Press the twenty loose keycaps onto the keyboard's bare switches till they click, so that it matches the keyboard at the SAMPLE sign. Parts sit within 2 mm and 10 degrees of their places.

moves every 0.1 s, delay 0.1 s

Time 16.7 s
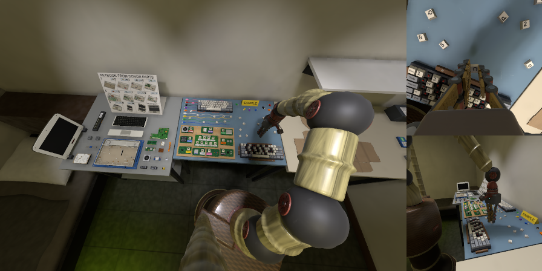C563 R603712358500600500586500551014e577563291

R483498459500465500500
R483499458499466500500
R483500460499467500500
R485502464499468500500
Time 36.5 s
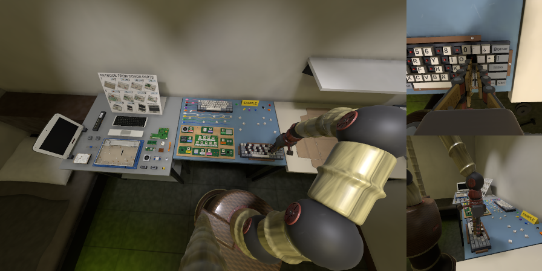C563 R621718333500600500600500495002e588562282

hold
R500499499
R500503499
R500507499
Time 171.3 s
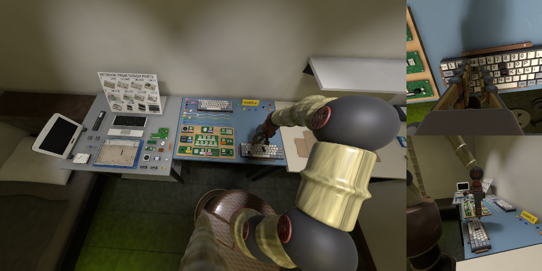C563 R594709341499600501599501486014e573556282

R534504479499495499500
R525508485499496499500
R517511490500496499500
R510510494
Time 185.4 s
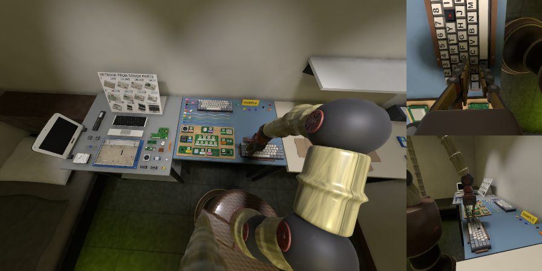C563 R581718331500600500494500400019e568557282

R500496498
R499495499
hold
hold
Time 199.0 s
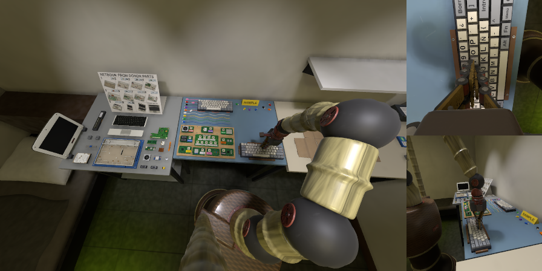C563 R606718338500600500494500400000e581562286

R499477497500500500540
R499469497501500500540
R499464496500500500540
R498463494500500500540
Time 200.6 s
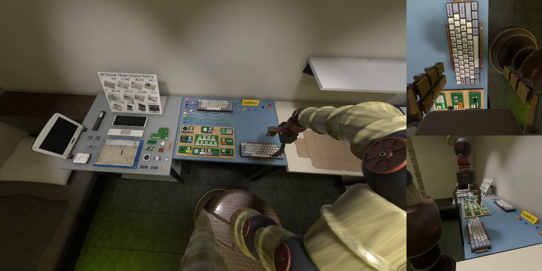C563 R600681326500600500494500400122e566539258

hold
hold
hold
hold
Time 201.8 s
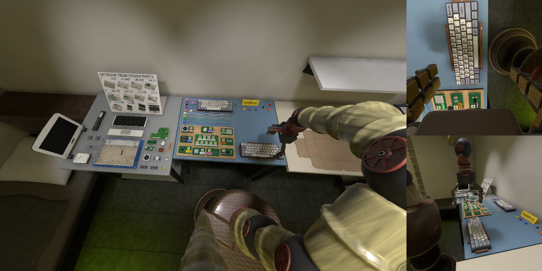C563 R600681326500600500494500400132e566539258

done
